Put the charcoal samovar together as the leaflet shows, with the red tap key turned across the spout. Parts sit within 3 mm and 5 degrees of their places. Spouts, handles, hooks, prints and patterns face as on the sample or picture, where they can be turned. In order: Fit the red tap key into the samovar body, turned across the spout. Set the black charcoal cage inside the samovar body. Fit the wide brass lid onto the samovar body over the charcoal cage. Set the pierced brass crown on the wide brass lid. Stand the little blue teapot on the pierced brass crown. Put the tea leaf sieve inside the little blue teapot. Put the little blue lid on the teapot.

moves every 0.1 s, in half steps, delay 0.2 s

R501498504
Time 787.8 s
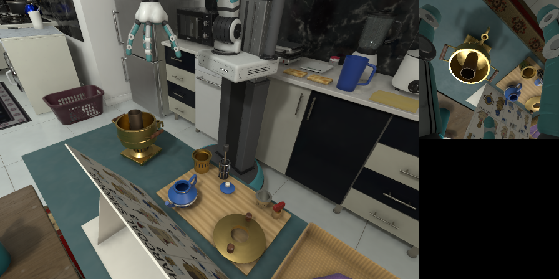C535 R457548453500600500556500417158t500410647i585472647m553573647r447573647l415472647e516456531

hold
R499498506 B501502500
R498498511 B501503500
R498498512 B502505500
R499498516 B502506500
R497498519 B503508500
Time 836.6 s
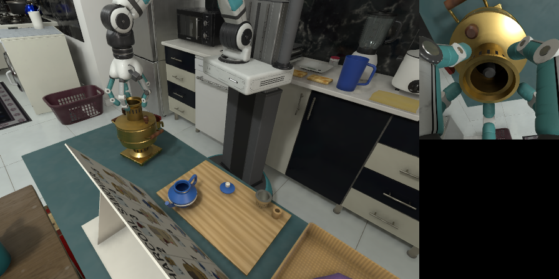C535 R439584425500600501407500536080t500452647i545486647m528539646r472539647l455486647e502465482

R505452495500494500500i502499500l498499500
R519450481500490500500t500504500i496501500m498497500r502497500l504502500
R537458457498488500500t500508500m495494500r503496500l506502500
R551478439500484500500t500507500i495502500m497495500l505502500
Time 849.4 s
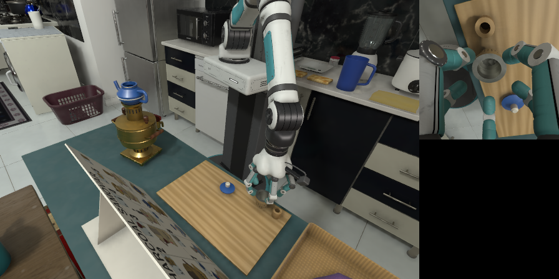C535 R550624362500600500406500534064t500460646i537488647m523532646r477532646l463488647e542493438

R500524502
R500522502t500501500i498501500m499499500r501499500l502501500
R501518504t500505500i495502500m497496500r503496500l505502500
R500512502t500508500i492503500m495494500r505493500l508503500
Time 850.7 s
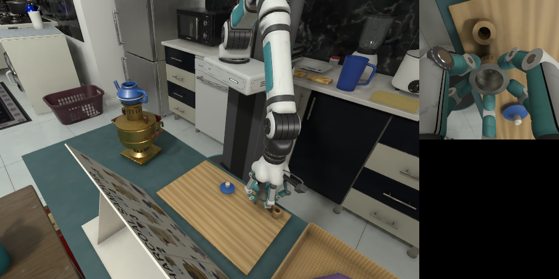C535 R550630362500600500406500534046t500470646i529491646m518525646r482524646l471491647e542496436

R467434520i488504495m492490495
R448426531
R438422539
R432424542
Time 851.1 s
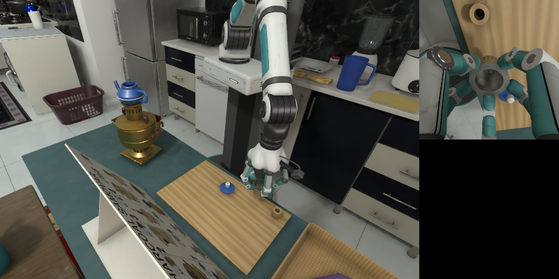C535 R543617366500600499406501534046t500470646i529491646m518525646r482524646l471491646e538486443

R426426543
R424428543
R424432545
R422434545
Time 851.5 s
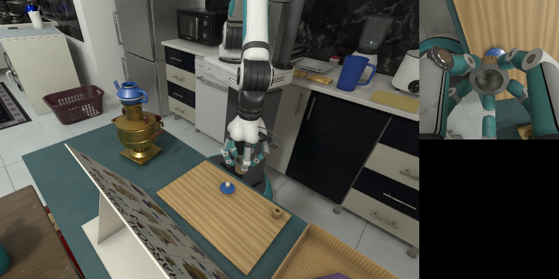C535 R527601375501600499406501534046t500470646i529491646m518525646r482524646l471491646e531474455

R420434546
R421436548
R421438548502498502500
R420438546
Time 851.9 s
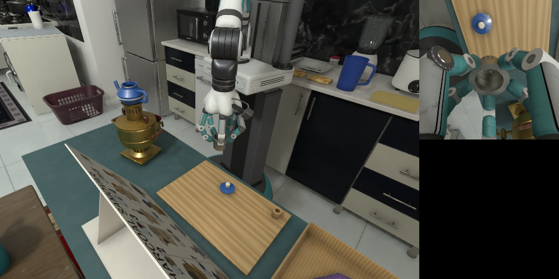C535 R510587385501600499406501534046t500470646i529491646m518525646r482524646l471491646e526466468

R419438548
R419440548
R419442548
R417444548
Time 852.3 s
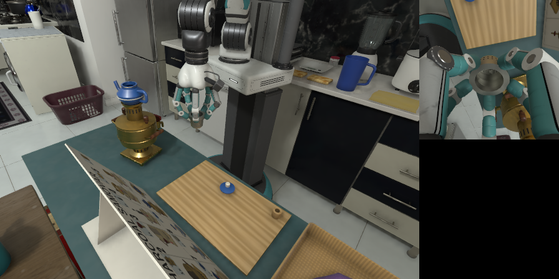C535 R492574395500600500406500533046t500470646i529491646m518525646r482524646l471491646e522461479

R417444550
R415446551
R415448551
R413452551
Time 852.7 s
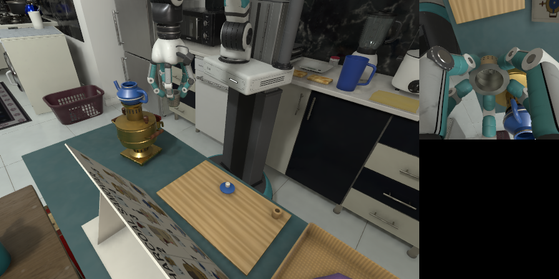C535 R473562405500600500406500533046t500470646i529491646m518525646r482524646l471491646e520459487

R413454551
R412460553
R413470551t500509496i489505495m491491495
R419482548
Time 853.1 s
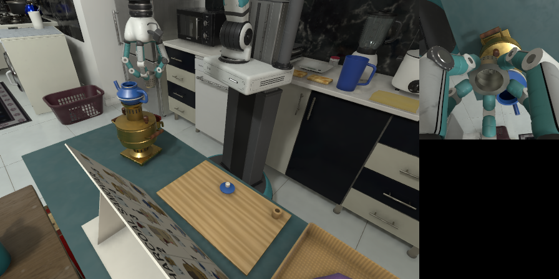C535 R457553414500600500406500533046t500470646i529491646m518525646r482524646l471491646e518458490

R436500539
R454518530
R476524516
R493520507
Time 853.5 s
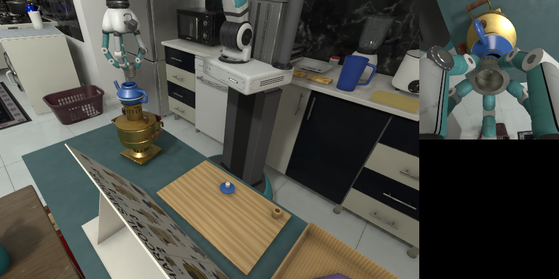C535 R440552424501600500406500533046t500470646i529491646m518526646r482525646l471491646e511460490

hold
hold
hold
R501504504498496500500
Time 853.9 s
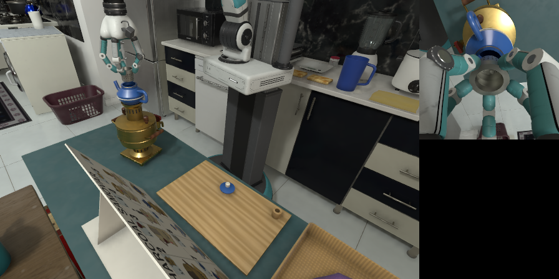C535 R439555425500600500406500533046t500470646i529491646m518526646r482525646l471491646e510460490

R501510504
R501514504500498500500
R501518504500498500500
R501522504
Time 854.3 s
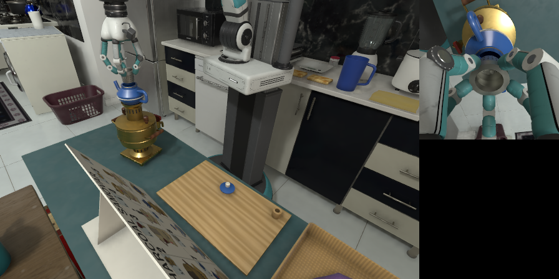C535 R439557425500600500405500531046t500470646i529491646m518526646r482525646l471491646e510460489

R501526504
R500524502
R500520502
R500516502
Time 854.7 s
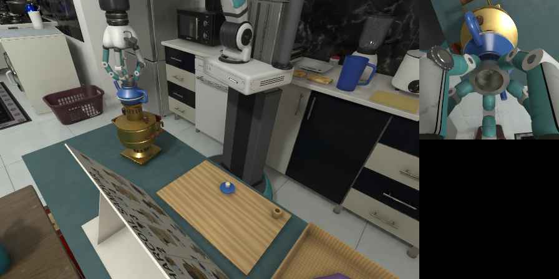C535 R439563425500600500405500530046t500470646i529491646m518526646r482525646l471491646e508461488

R501514504
Ri488503495m492489495r509490494l513505494
hold
hold
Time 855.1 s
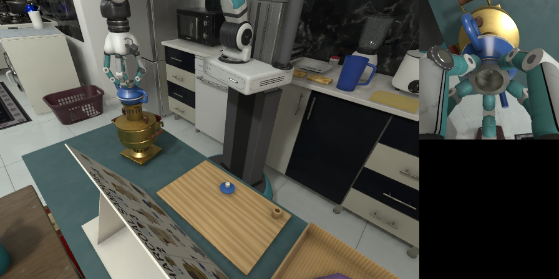C535 R439566425500600500405500530046t500470646i529491646m518526646r482525646l471491646e508462488

Rt500506497i491503496m494492496r507492496l510503496
Rt500502499i497501499m498497499r502497499l503501499
Rt500499500i500501500m500501500r499500500l500499500
Ri501500500l499500500
Rt500499500m500501500r499501500
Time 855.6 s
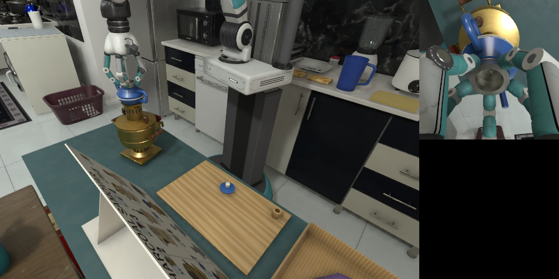C535 R439566425500600500405500530048t500469646i530490646m519526646r482525646l470491646e508462488

Ri501500500l499500500
Rt500497500i503499500m502502500r499502500l497499500
Rm502503500r499502500
Rm501502500r499502500
Rt500499500i502499500r499502500l498499500
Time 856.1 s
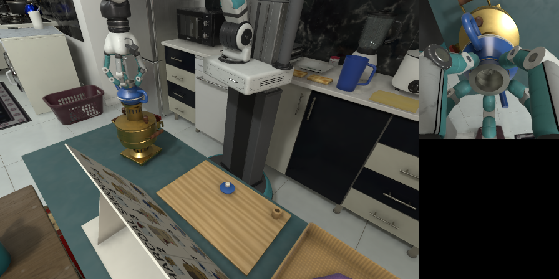C535 R439566425500600500405500530053t500466646i532490646m520528646r480527646l467490647e508462488

Rt500498500i502499500m501501500r498502500l498499500
R500488502t500496500i504498500m502503500r497503500l496498500
R502476502
R510460498
R523452492t500501500i498501500m499498500r501499500l502501500
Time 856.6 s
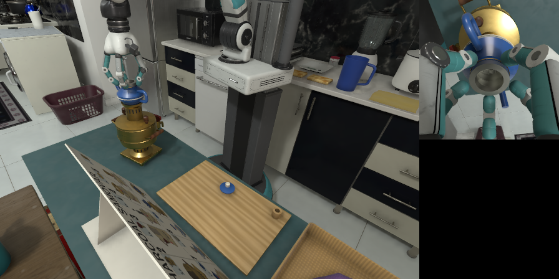C535 R438564425500600500405500530060t500462646i536488647m522531646r478530646l464489647e508461488

R549462478500502500500t500505500i494502500m497495500r504495500l506502500
R573484461t500508500i491503500m495492500r506493500l509503500
R586508455500502500500t500510501i489504500m494491500r507491500l511503500
R589526453t500511501i490504500m493491500r506491500l511503500
